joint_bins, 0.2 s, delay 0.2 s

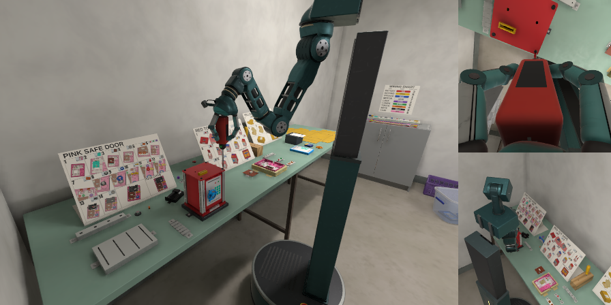R joints -49 19 128 11 -105 169, 326 310 326, 5 4 -100, -40 -91 -5, 37, tips 0 -31 151, 25 14 150, -18 10 149. Torso joints 826. Base. Camera -67 1010 559, 44 -83 -35, -88 -47 1

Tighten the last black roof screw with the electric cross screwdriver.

128 131 128 130 125 127 38 128 128 128 128 128 128 128 128 128 128 128 128 128
